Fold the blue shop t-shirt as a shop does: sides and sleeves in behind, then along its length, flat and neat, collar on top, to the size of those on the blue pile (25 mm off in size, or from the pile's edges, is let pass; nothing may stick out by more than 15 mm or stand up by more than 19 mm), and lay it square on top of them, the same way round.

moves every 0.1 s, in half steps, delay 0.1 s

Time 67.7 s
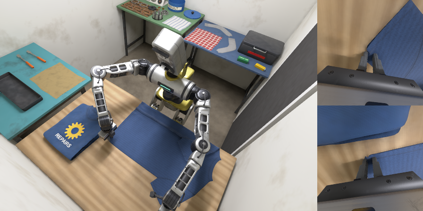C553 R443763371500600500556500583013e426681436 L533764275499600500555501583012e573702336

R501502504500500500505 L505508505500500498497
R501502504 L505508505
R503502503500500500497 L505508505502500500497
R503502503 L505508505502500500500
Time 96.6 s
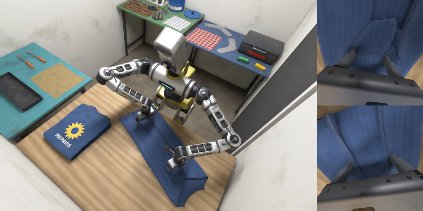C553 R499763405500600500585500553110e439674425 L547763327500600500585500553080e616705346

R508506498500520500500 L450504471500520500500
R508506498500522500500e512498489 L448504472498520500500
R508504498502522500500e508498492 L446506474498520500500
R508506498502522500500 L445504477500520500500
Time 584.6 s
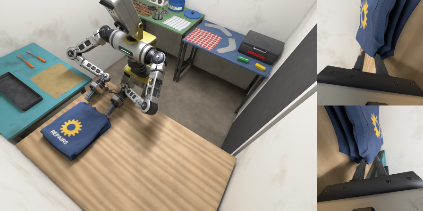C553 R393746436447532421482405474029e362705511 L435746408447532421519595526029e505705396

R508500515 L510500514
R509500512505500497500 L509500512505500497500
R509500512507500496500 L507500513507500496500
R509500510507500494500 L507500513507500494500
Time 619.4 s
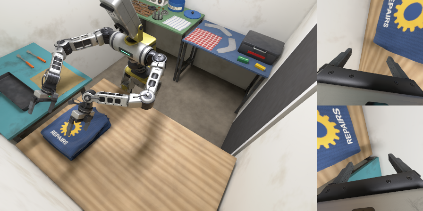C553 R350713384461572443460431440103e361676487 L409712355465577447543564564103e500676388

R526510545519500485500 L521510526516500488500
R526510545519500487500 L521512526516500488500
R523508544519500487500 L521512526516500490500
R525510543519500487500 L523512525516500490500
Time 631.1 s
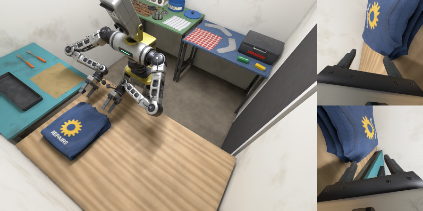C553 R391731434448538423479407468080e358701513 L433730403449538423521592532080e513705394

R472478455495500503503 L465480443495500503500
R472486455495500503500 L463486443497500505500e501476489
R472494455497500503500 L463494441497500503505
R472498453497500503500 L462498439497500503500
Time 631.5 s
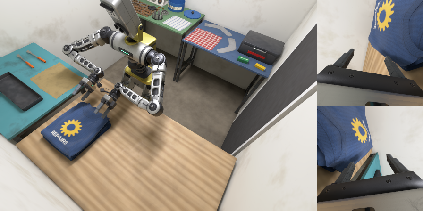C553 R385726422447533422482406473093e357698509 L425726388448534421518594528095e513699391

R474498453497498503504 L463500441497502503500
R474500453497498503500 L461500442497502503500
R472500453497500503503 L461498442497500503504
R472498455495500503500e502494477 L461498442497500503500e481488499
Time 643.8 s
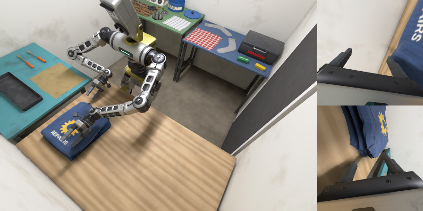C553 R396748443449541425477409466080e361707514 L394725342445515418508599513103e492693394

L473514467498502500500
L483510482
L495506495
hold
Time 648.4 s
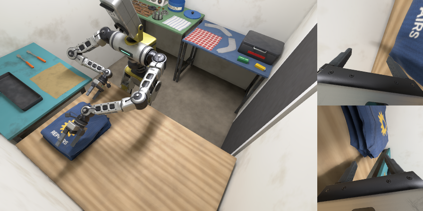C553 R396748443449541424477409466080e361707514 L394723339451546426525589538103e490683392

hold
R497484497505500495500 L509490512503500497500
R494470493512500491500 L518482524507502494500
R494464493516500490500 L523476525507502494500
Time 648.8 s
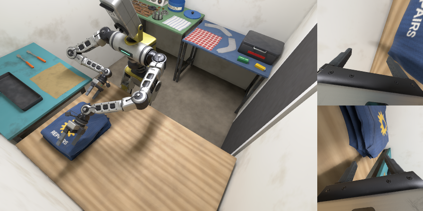C553 R396745442450546426474411462080e359705514 L396721342452550428528587542103e493680390

R492464494516500488500 L523478525509500494500
R492464494516500488500 L523476525509500494500
R492464494516500490505 L523476527508500492500
R484460487516500490500 L527480526510500491500e521474493
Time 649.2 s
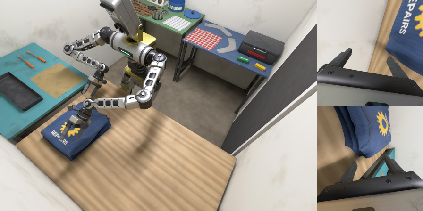C553 R394737441455559433467419451085e356698513 L401716348454557431532582547103e498676388

R475456482516500488505 L530482530512500491503e523470492
R470452481516500488500 L534482531512500491500
R468452481516500490505 L534482531512500491500
R470454479514500490500 L534480531512500491500
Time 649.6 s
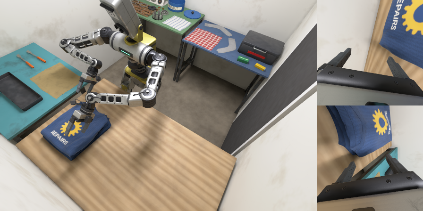C553 R389728437459568439462427443095e354690514 L407712354457564436536577553106e502671387

R470456481514500490503 L534482531514500490500
R471460484514500490500 L533482533514500490500
R474464488512500491500e494462501 L535486534512500491500
R475468490510500491500e498470500 L535486534512500491500
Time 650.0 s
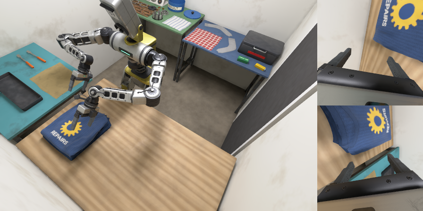C553 R383718433465577447457437436098e352682514 L414708361462573443541568560106e507668387

R477468489511500493505e496480501 L537486532514500490500
R475470492511500493500e500480494 L535484534514500490500
R477468489510500491500e498480499 L535486534514500490503
R477466489508500492500 L533484535514500490500
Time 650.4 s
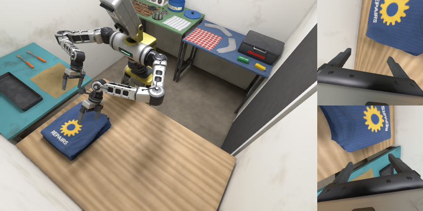C553 R378712431469583454454445431103e352676513 L422705369467581451546559567106e511664386

R477468489509500494505 L535484534512500491500
R475468490511500493500 L535486534512500491500
R475468490511500493500 L535486534514498490500
R475468490511502493500 L535486534514500488500
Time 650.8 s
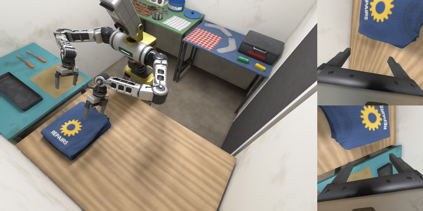C553 R372703428475589461450454426108e352671511 L431701378473588461549548573109e516661386

R477470491511502493500 L532486531512500491500
R488482493 L521492519509500494500
R495494497
hold
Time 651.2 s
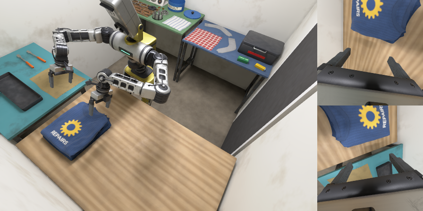C553 R369699427477591466449459425108e352669508 L435699382477591466551541575109e518660387

hold
hold
hold
hold
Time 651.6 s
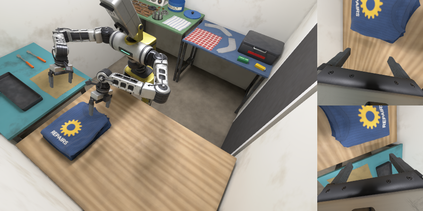C553 R369699427477591466449459425108e352669508 L435699382477591466552541576109e518660387

hold
hold
hold
hold
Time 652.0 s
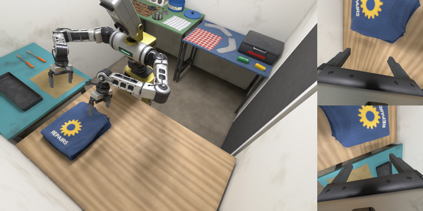C553 R369699427477591466449459425108e352669508 L435699382477591466552541575109e518660387

done
